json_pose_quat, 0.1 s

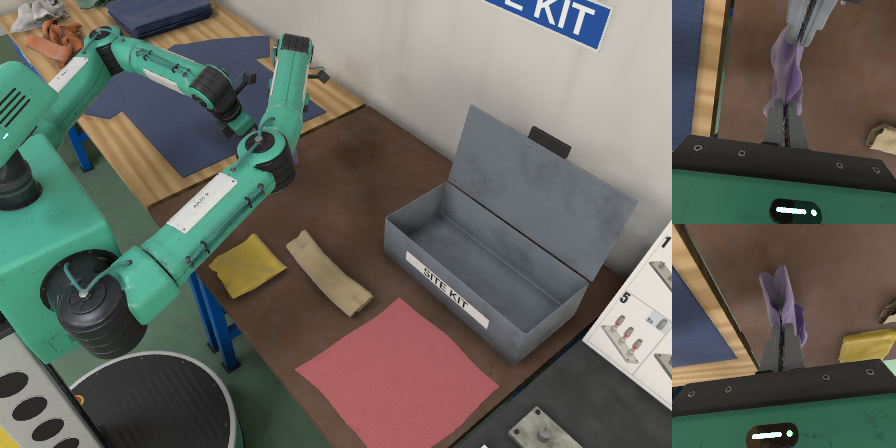R 663 111 154, -27 0 -96, 0 -100 0, 3. L 576 114 156, 40 0 -92, 0 -100 0, 4. Base. Camera 48 -903 1012, 42 56 -71, 78 -62 -2
{"right": {"position": [0.663, 0.111, 0.154], "rotation": [0.001, 0.991, 0.001, -0.135], "gripper": 0.003}, "left": {"position": [0.576, 0.114, 0.156], "rotation": [0.001, 0.979, 0.003, 0.202], "gripper": 0.004}, "base": [0.000, 0.000, 0.000]}

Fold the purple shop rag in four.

{"right": {"gripper": 0.006}, "left": {"position": [0.575, 0.114, 0.156], "gripper": 0.000}}
